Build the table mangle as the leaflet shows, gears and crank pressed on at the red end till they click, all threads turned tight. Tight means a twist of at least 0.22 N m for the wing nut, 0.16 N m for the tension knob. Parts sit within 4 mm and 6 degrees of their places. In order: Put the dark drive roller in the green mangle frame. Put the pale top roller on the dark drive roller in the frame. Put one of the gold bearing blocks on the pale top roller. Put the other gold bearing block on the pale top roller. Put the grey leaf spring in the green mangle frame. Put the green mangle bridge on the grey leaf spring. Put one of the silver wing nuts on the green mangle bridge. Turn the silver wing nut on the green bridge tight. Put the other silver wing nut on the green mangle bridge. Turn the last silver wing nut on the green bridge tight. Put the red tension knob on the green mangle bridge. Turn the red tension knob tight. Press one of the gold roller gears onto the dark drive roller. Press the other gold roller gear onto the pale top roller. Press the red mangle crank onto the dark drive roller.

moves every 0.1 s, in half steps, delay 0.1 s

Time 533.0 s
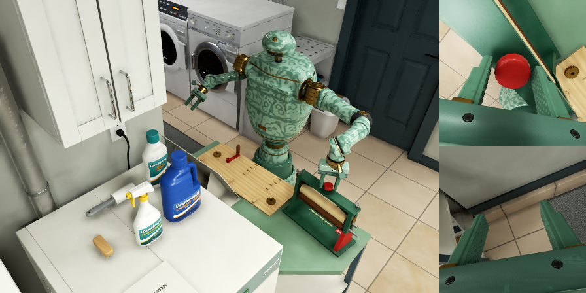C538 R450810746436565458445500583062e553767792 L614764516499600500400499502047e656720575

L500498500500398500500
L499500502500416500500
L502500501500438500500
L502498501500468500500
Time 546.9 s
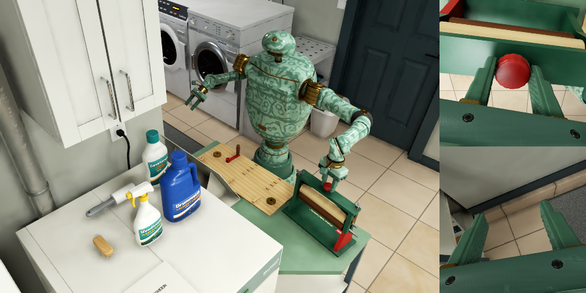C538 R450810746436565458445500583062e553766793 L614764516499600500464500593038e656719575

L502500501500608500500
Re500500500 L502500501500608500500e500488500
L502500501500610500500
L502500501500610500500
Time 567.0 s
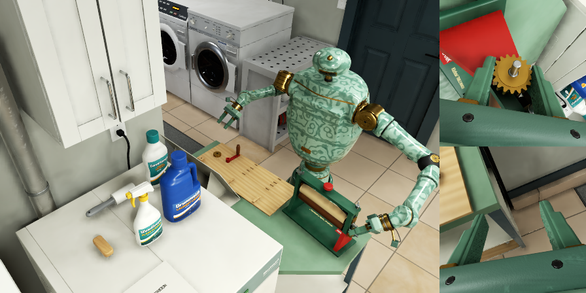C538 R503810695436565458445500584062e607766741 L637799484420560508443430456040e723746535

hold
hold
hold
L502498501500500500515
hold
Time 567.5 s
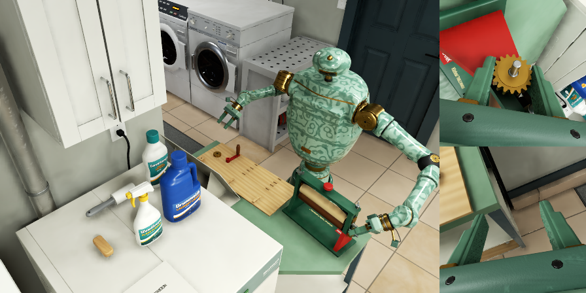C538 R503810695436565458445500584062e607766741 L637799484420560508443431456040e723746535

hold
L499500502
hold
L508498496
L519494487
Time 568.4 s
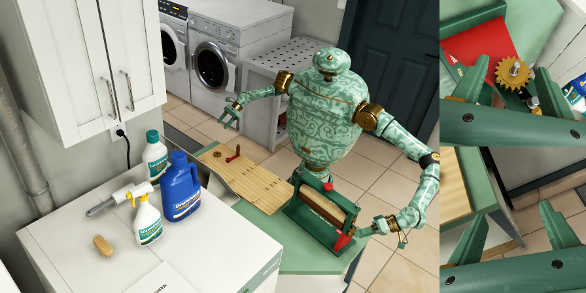C538 R503810695436565458445500584062e607766741 L644797481420559508443429458055e724743536

L573498523475522521500e531512535
L557502547468530523500e534530546
L527500573462536522500e535536555
L496498593461538519500
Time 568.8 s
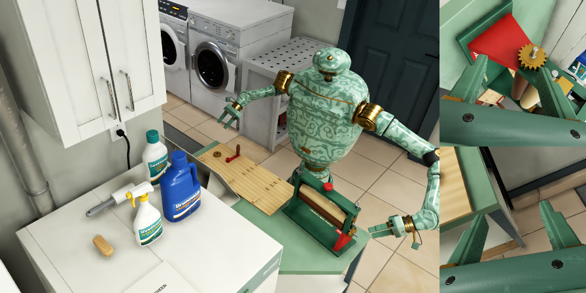C538 R503810695436565458445500584062e607766741 L659797487413549512450415484058e732746545

L471494606461540517500
L459494613461540517500
L453492617462542515500
L451492617462542515500
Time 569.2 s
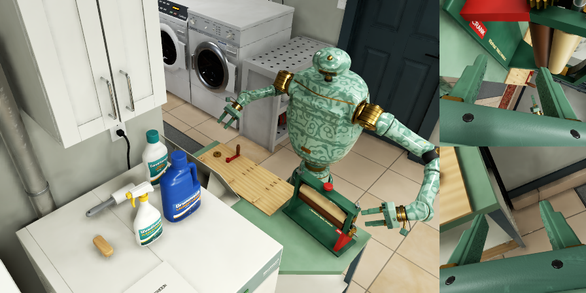C538 R503810695436565458445500584062e607766741 L654796506413544521459410517058e737750554

L447492618462544515500
L442492614465544518500
L436490612468544522500
L430490610471544525500
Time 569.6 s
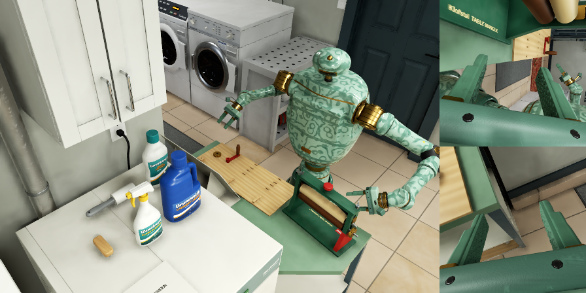C538 R503810695436565458445500584062e607766741 L642795532417542537483417554058e738754559

L426490609473544525500
L424488608475544528500
L423486606475542526500
L424482604476540524500
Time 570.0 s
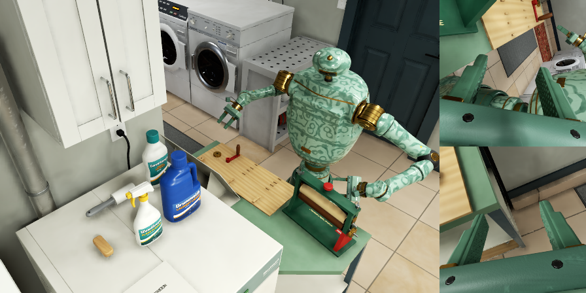C538 R503810695436565458445500584062e607766741 L628794552423537553512428568058e734758555

L424476598481536521500
L423468593484532518500
L422456589490526512500e408566473
L421448586494522506500e394566476
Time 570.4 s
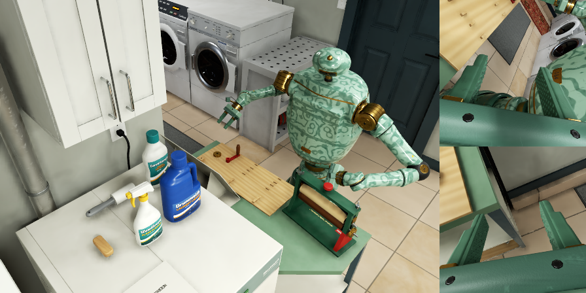C538 R503810695436565458445500584062e607766741 L611788574435535568543443570058e716771545

L426446577497518503500
L435452568497516503500
L450462552497512501500
L466472536499508502500
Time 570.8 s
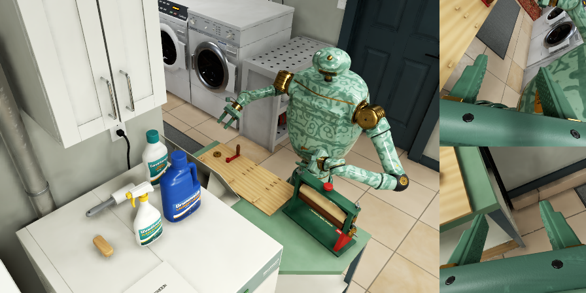C538 R503810695436565458445500584062e607766741 L596779589443535575552445565058e695781541

L481482521
hold
hold
hold
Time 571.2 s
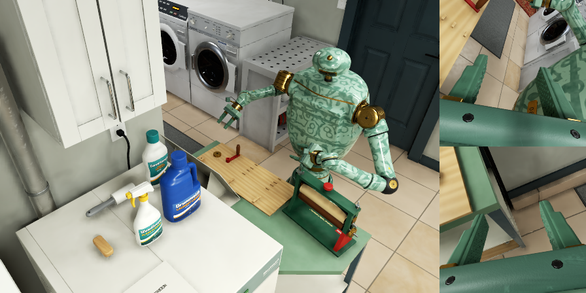C538 R503810695436565458445500584062e607766741 L593776593445534576554445564058e690782541

hold
B500494500
B500485500
B500475500
L494500505498500499500 B500467500
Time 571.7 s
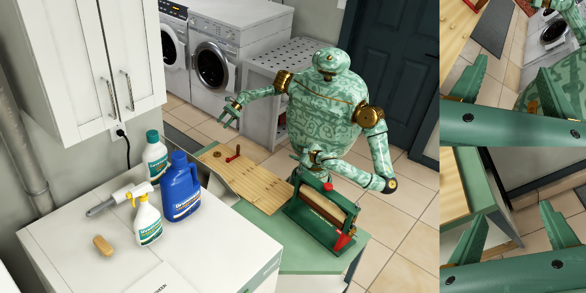C538 R502809696436565458445500584062e605766743 L591776594445534576554445564058e689782543

B500459500
B500454499
B500450499
B500449499
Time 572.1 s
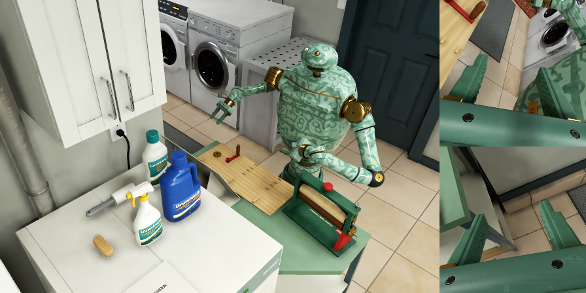C538 R488810710436565458445500584062e590766758 L577776608445535576554446564058e673782558

B500450500
B500453500
B500458500
B500465499
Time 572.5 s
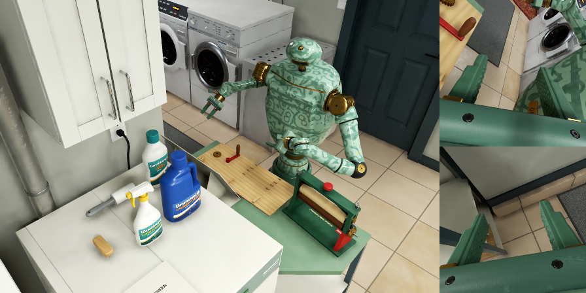C538 R475810723436565458445500584062e579766768 L564776621445535576554446564058e662782568

B500474499
B500484500
hold
hold
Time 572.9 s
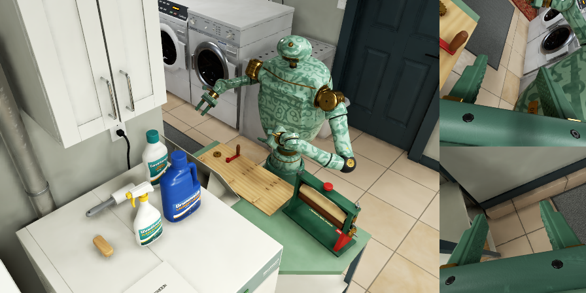C538 R467810731436565458445500584062e570766777 L556776629445535576554446564058e653782576

hold
hold
hold
hold
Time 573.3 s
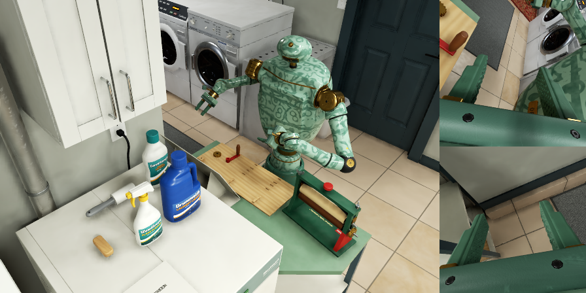C538 R467810731436565458445500584062e571766777 L556776629445535576554446564058e653782576

hold
L489506503497504503500
L473512506494508505500
L451524510489514509500
